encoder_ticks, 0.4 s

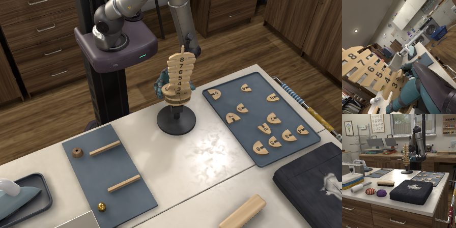R joints -40 45 9 123 98 -98 75, 445 76 1048, 96 -27 -4, -27 -96 5, 96, tips 16 -13 123, 21 106 124, 4 103 125, -12 101 122, -28 100 105. Torso joints 713. Base. Camera 1211 -395 1950, -57 33 -75, 49 87 1
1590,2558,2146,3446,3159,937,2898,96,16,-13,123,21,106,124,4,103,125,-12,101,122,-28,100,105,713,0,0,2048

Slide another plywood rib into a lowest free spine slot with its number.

1591,2557,2145,3447,3158,938,2897,77,16,21,127,20,87,129,4,93,126,-12,100,122,-28,100,105,713,0,0,2048
